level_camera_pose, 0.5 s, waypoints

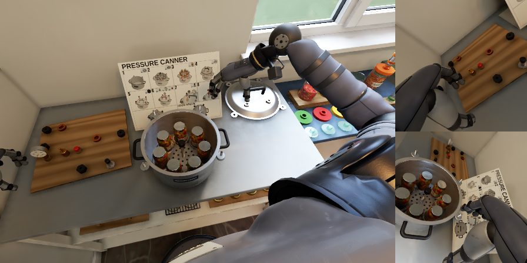R 107 444 452, 0 100 -1, -98 0 19, 96, tips 15 -9 124, 21 101 126, 4 105 125, -13 105 121, -28 101 104. L -510 505 207, 0 100 0, 24 0 -97, 58, tips 15 -10 125, 24 -83 125, 6 -83 126, -10 -40 66, -21 -39 59. Base. Head -30 55. Camera 726, 0 82 57, 100 0 0
R527611363500600499402500519096t500500500i500500500m500500500r500500500l500500500 L373626302500600500524500403058t500500500i500500500m500500500r500500500l500500500 B500500500 E500500

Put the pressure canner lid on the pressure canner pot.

R539622381494600502412493547048t500528501i500478500m500475501r500475500l500476505 L373626302500600500524500403059l501500500 E501500
